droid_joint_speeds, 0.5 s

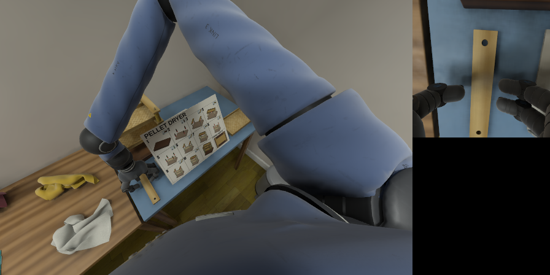R joints 109 -10 -123 119 -50 1 -77, 449 185 804, -1 -1 -100, 35 -94 0, 47, tips 0 -35 159, 15 34 160, -15 34 160. Torso joints 675. Base. Camera 126 -26 1483, 57 -20 -80, -33 -94 0

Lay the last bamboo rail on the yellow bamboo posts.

[-0.14, 0.04, 0.03, -0.03, -0.11, -0.08, -0.04, 0.75, 0.000, 0.008, -0.002, 0.000, -0.010, 0.001, 0.000, -0.009, 0.002, -0.001, 0.000, 0.000, 0.000]
